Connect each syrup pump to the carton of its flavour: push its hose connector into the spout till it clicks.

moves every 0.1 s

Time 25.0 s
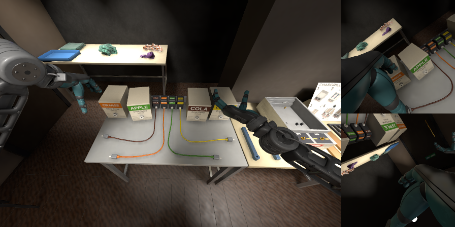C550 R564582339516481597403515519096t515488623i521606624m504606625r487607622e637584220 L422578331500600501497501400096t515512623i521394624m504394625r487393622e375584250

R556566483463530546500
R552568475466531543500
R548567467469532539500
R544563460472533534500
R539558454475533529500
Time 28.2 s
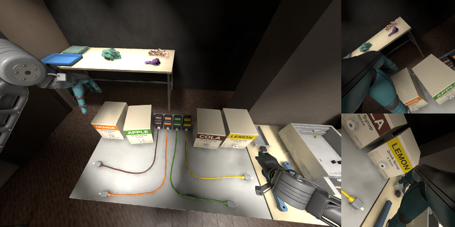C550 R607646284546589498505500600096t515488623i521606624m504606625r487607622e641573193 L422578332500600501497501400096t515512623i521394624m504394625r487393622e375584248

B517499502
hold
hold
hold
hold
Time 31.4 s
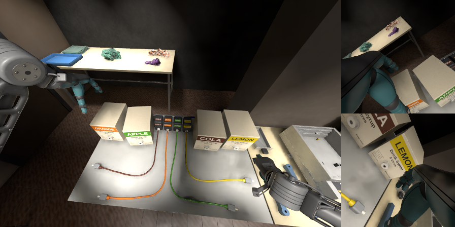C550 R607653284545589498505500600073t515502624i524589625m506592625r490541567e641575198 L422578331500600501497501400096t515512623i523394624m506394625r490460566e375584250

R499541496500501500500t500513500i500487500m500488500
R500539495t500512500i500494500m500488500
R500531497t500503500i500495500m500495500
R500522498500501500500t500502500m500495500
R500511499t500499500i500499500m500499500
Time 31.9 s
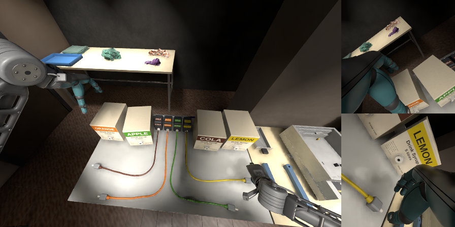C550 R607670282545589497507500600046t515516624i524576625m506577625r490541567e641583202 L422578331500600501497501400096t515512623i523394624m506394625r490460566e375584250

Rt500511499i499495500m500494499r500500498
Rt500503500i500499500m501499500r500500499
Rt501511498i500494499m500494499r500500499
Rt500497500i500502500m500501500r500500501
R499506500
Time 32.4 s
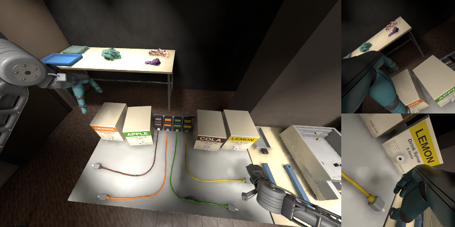C550 R607671282545589497507500600032t516524623i523571625m506572625r490541565e641583202 L422578331500600501497501400096t515512623i523394624m506394625r490460566e375584250

R500515500
R500525499
R500532499t500501500i500499500
R500532500501499500500t500504500i500498500m500499500
R500527500t501513498i500494499m500494499r500500498
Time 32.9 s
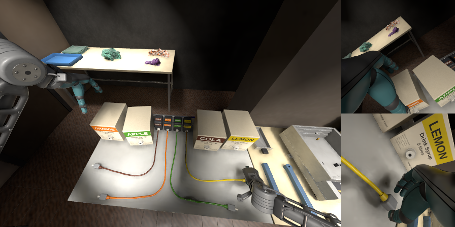C550 R607683282545589497507500600038t515520624i523574625m506574625r490541566e639590205 L422578331500600501497501400096t515512623i523394624m506394625r490460566e375584250

R500516500t500505500i500497500m500498500r500500499
Rt501513497i500492498m500493498r500500498
R500501500t499494501i500502500m500501501r500500501
Rt499494501i500502501m500501501
Rt500501500i500500501m500500501
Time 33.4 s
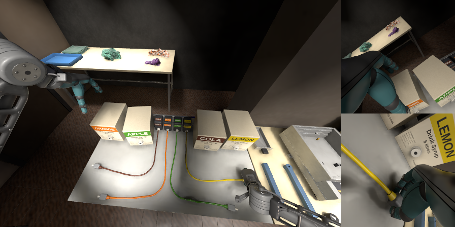C550 R607687281545589498506499600030t515525624i523571625m506571625r490541565e639592206 L422578331500600501497501400096t515512623i523394624m506394625r490460566e375584250

Rt501516497i500492499m500493498r500500498
Rt503526492i499487497m500488496r500500497
Rt500496501i501500500m500501500r500500501
Rt500505499i499495499m500496499r500500501
Rt501516495i499490497m499491497r499500498
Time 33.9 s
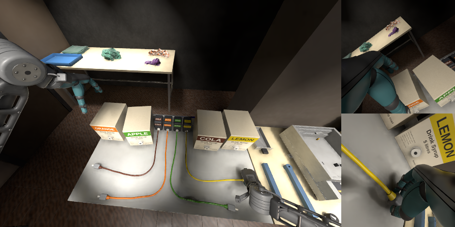C550 R607687282545589498506499600023t515529624i524568625m506568625r490540565e639592206 L422578331500600501497501400096t515512623i523394624m506394625r490460566e375584250

Rt502525491i498487496m499488496
Rr500500497
Rt503525491i498487497m500488496r500500497
hold
Ri499486496r500501497
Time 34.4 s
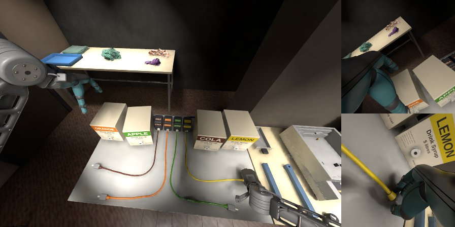C550 R607687282545589498506499600020t515531624i523567625m506567625r490541560e639592206 L422578331500600501497501400096t515512623i523394624m506394625r490460566e375584250

Rr500501497
hold
R500498501
R499488502499499500500i498487496r500501499
R498476505498497500500
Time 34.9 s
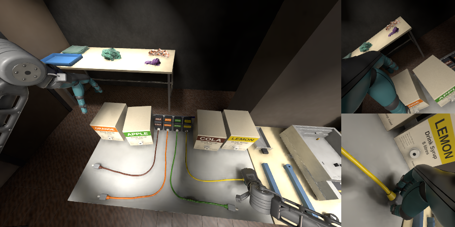C550 R606684282545589498505500600020t515531624i524566625m506567625r490542557e639591206 L422578331500600501497501400096t515512623i523394624m506394625r490460566e375584250

R497469510494493500500
R495470515489490499500
R494478518485488499500
R493488517484487499500
R494493516485485499500
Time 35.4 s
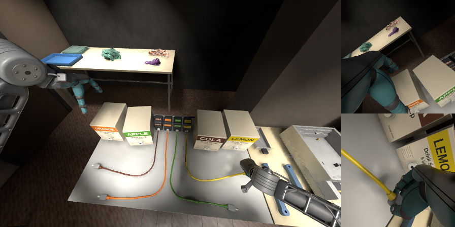C550 R604673289548587488487521597020t516531624i524566625m506567625r490543556e639588208 L422578331500600501497501400096t515512623i523394624m506394625r490460566e375584250

R493495516487484499500
R494496515490482499500
R494497514492481499500
R495498512495480500500
R496499511497480501500
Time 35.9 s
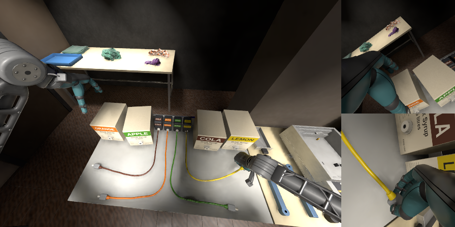C550 R601671296553584492458535584020t516531624i524566625m506566625r490543556e638590213 L422578331500600501497501400096t515512623i523394624m506394625r490460566e375584250

R496499510499480501500e501494501
R497500509500480501500
R497500509500479502500
R497500507500479503500
R498499507501480504500
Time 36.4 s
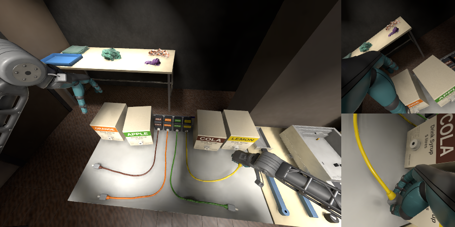C550 R599671301550586510430533564020t516531624i524567625m506566625r490543556e638588213 L422578331500600501497501400096t515512623i523394624m506394625r490460566e375584250

R498500506502481506500
R499500504503481508500
R500500503503482509500
R501500502503482509500
R501500502503482510500
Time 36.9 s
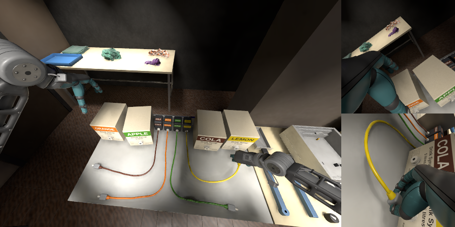C550 R598671304532590528410520539020t517531624i524567625m506566625r490543556e639585209 L422578331500600501497501400096t515512623i523394624m506394625r490460566e375584250

R501500502503482510500t501525490m500490496r500501499
R501499503503482510500
R501499503503483510500
R500500503503484509500
R500500502502487507500
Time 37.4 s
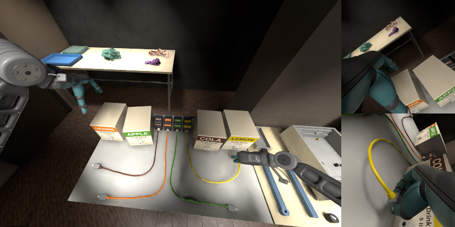C550 R598671306508592538401503513020t517531623i524567625m507566625r490544556e639586209 L422578331500600501497501400096t515512623i523394624m506394625r490460566e375584250

R500500502501490505500
hold
hold
hold
Rt499524490m499489496
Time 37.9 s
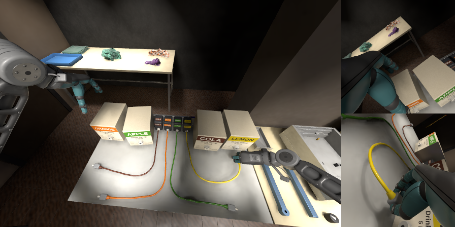C550 R598671306503592539400500507020t517531623i524567625m507566625r490544556e639588210 L422578331500600501497501400096t515512623i523394624m506394625r490460566e375584250

hold
hold
hold
R500500500500499500500
hold
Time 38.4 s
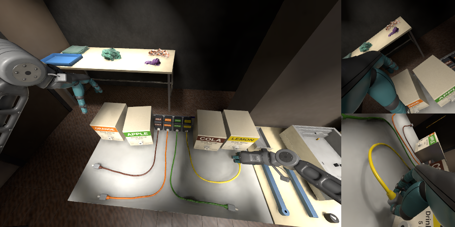C550 R598671306503592539400500506020t515532623i523567625m506567625r490544556e639588210 L422578331500600501497501400096t515512623i523394624m506394625r490460566e375584250

hold
hold
hold
hold
hold
hold
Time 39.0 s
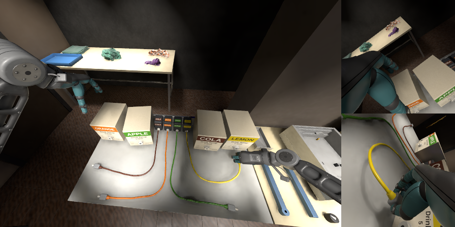C550 R598671306503592539400500506020t515532623i524567625m506567625r490544556e639588210 L422578331500600501497501400096t515512623i523394624m506394625r490460566e375584250

hold
hold
hold
R504503503
R508508507
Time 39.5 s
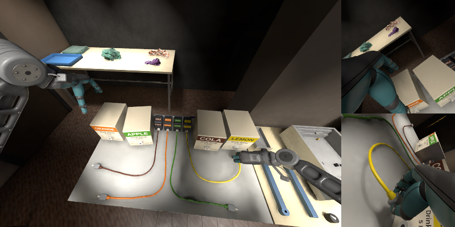C550 R599672307503592539400500506020t515532623i524567625m506567625r490544556e639588211 L422578331500600501497501400096t515512623i523394624m506394625r490460566e375584250

R512512512499499500500
R514513515
R511510515
R507505513500499500500
R503502511
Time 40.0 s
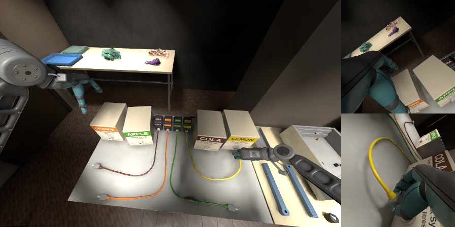C550 R604677313502592538400500505020t515532623i524567625m506567625r490544556e636594216 L422578331500600501497501400096t515512623i523394624m506394625r490460566e375584250

R502500510
R500500510
R501500510
hold
R501499505
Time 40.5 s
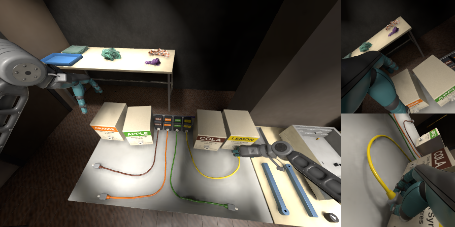C550 R604677317502592538400500504020t516532623i524567625m506567625r490544556e634596220 L422578331500600501497501400096t515512623i523394624m506394625r490460566e375584250

hold
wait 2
R501498507501500499500t502531486i498481493m499484493
R501498510500500498500t502532485i497480493m499483493
R503498513500498496500t502533485e496499511
R504497513500496494500
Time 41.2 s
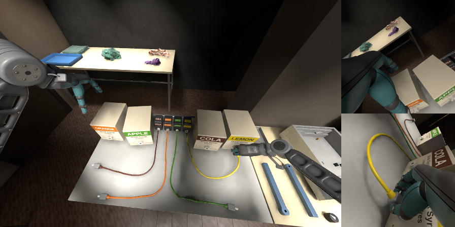C550 R604677318503593537400502503020t517532623i523567625m505566625r490544556e633596222 L422578331500600501497501400096t515512623i523394624m506394625r490460566e375584250

R506496516501496493500
R506496518501496494500
R506496517501498495500t501532485m500483493
hold
hold
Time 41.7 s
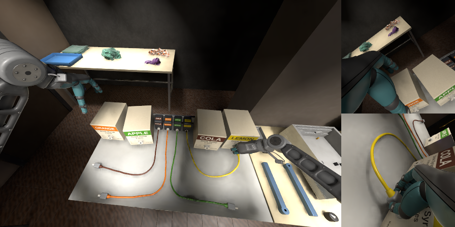C550 R605677321508593536401510496019t520534623i524569626m507567625r490544556e632596226 L422578331499600501497501400096t515512623i523394624m506394625r490460566e375584250

hold
R503498506
R501499501
R500500498
R499500496501501500500
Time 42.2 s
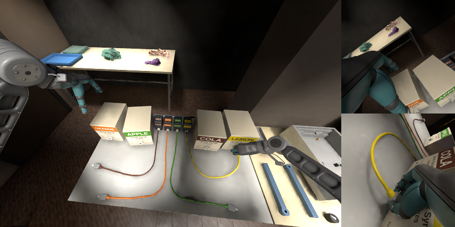C550 R604677319509592538401511497019t519533623i523568625m506567625r490544556e633595224 L422578331500600501497501400096t515512623i523394624m506394625r490460566e375584250

R499500496
hold
R499501497
Rt502533484
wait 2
R499500496t501518494i499490498m500491497 Lt500489501i500515501m500512500
Rt500500501i500499500m500499500
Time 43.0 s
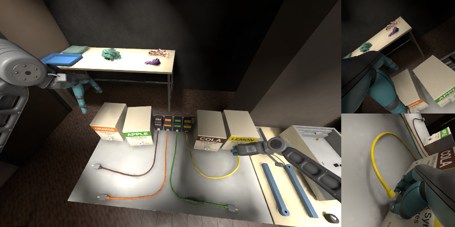C550 R604677319509592538401511498020t518532624i523568626m506567625r490544556e633595223 L422578331500600501497501400096t515509624i523399625m506397625r490460566e375584250

R499499497t500498500i500502500m500502500 Lt500487501i501512500m500512500
R500499497t500497500i500504500m500504500 Lt500488500i501511500m500512500
R500498498t500490499i500509499m500509499r500499502 Lt500488500i500512500m500512500
R500496498t498488500m500508500r500499505 L499501499t500489500i500512500m500512500
R499488495t498492500i501502500m500503500r500499505 L493504493500501503500t500489500i500505500m500511500
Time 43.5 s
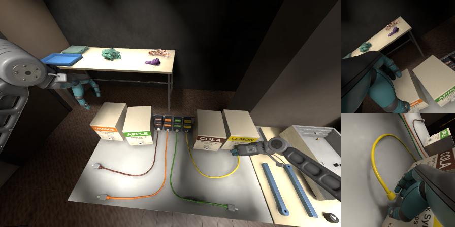C550 R604676318509592538401511498039t517522624i523577625m506575625r490543558e634595223 L422578331500600501497501400054t515489624i524421626m506418625r490460566e375584250

R499478489500501500500r500499505 L486508486501502506500t500497500i500504500m500505500
R497469483499506498500t499500500r500499505 L477515477501504510500t500497500m500504500
R495465480498511496500i500499500r500499504 L472523472501505512500t500501500i500501500m500501500
R493468481497516495500r500499503 L470531471501505512500t500491499i500504499m500505499r500500499
R493474483497518495500 L471536472501505512500t500497500i500501500m501500500r501500500
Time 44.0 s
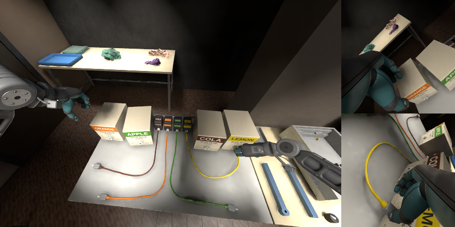C550 R603662311518592534402515511041t516519624i524575625m506575625r490541565e639585213 L410587321484599503491502400042t515483624i524426625m506426625r490460566e364584234

R492478485496519494500 L474542475501504511500t500491499i500504500m500504499r500500499
R492479485496520494500 L477545478501504509500t500502500i500498500m500498500r500500501
R492480486497520495500 L481549481500503508500i500498500
R493481486498521497500 L484550483500503507500
R493483487498521499500 L487552486500502505500
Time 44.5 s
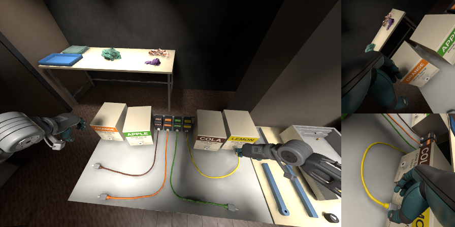C550 R599652302535591520412525542041t516519624i523575625m506575625r490540566e640579206 L399610310468595506484501401040t515481624i524425625m506425625r490460566e356576211

R493485488498521500500 L488553489501502504500
R493488489499520502500 L490555491501502504500
R494490490501520503500 L491555491500502504500
R494493491502520505500 L492555491500501504500
R494495492503520507500 L491555491500501503500
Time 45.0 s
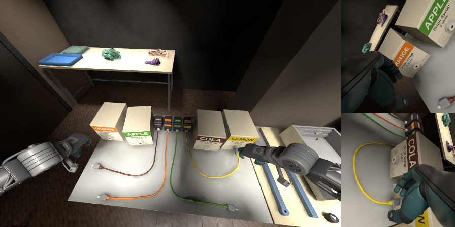C550 R596646296537593507431522569041t516519624i523575625m506575625r490540566e641577202 L393637305462592508481500402041t515481624i524425625m506425625r490460566e355573205

R495498493505518509500 L492555492501501503500
R496501494506517509500 L491554492501502503500
R496503495506516509500 L492553492500502504500
R495503496505515509500 L492549492500501503500
R497502497504512508500 L495539494500501502500
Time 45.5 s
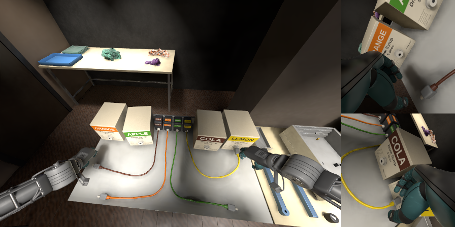C550 R593646294524597506453506588041t516519624i523575625m506575625r490540566e642573197 L389663302457590509479500402041t515481624i524425625m506425625r490460566e355580207

R498502497503509506500 L496527495500501502500
L498514498
R499501500501501501500
hold
hold
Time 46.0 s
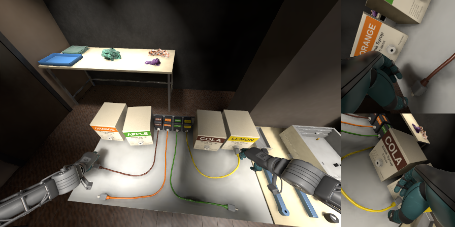C550 R593647293519598508459501591041t516519624i523575625m506575625r490540566e642572195 L388671300456589509478500402041t515481624i524425625m506425625r490460566e356583208

hold
L500508501
L500518503501500500500
L501529504
L501532504t500497500i500503500m500503500
L501530502t500493500r500500499e505518508
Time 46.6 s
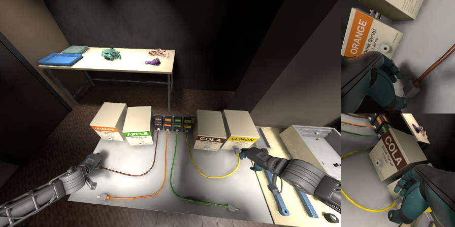C550 R593647293519598508459501591041t516519624i523575625m506575625r490540566e642572195 L388680302456589510478500402040t515481624i524426625m506426625r490460566e357590210

L500522501t500498500
L500511501t500491498i499505499m500504499r500500499
Lt500502500i500501500m500500501r500500501
Li500499501m500499501r500500501
L500500500t500499501i500503500m500504500
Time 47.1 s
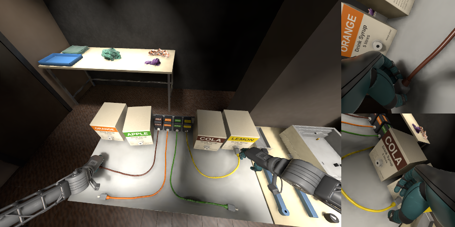C550 R593647293519598508459501591041t516519624i523575625m506575625r490540566e642572195 L388686302456589510478500402033t515477624i524429625m506428625r490460566e358594212

Lt500497501i500505500m500505500
Lt500496500i500506500m500505500
Lt500495500i500504500m500505500
Lt500495500i500505500m500505500
Lt500499500i500501500m500501500
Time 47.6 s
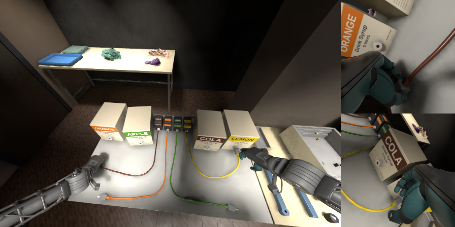C550 R593647293519598508459501591041t516519624i523575625m506575625r490540566e642572195 L388686302456589510478500402023t515473625i524435626m506435626r490460566e358594211

Lt501489497i499506498m500504498r500500498
Lt502478493i499510497m500509496r500500497
Lt503471489i498514495m499513494r500500497
Lr500500497
Li498516495m499514494r500500497
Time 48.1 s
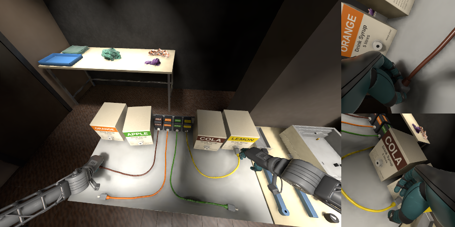C550 R593647293519598508459501591041t516519624i523575625m506575625r490540566e642572195 L388686302456589510478500402020t516471624i523436625m505436625r490460562e358594212

Lr500500497
Lr500500497
hold
L504495500r500499497
L512487500500501500500
